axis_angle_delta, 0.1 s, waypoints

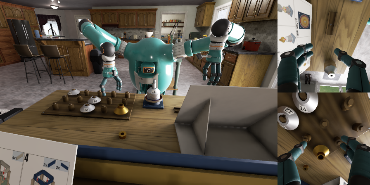R 491 -112 105, -2 0 -100, -92 40 2, 91, tips 0 -55 145, 12 53 147, -12 53 147. L 415 398 204, 0 -1 -100, -95 -30 0, 57, tips 0 37 146, 12 -37 147, -12 -37 147. Base. Camera 1119 260 423, -86 -28 -42, -31 95 0

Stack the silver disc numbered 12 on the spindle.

right position: 1.9 -2.1 -0.4; rotation: -0.11 0.07 -0.99 1.6; gripper: 9.1; thumb: 0.0 0.0 0.0; index: 0.0 0.0 0.0; middle: 0.0 0.0 0.0
left position: 0.0 0.0 -0.1; rotation: 0.27 -0.96 0.05 0.8; gripper: 5.7; thumb: 0.0 0.1 0.0; index: 0.0 0.0 0.0; middle: 0.0 0.0 0.0
base: 0.0 0.0 0.0
